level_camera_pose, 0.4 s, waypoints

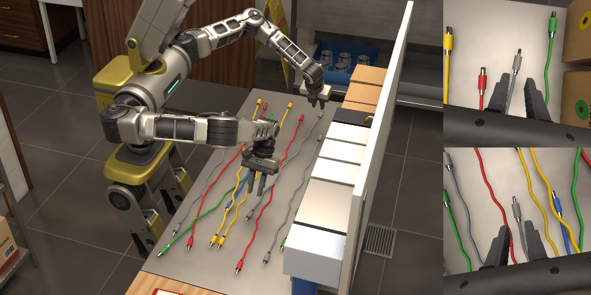R 59 1214 1320, -21 90 -37, -88 0 48, 23. L 326 1214 1798, 21 91 37, 87 0 -49, 23. Base. Camera 1297, -2 62 79, 100 4 0
R515804580479590463412500548023 L581804700521591537587500451023 B500500500

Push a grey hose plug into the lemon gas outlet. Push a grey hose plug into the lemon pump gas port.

R511820573479590463412500548023 L585820706521591537587500451023
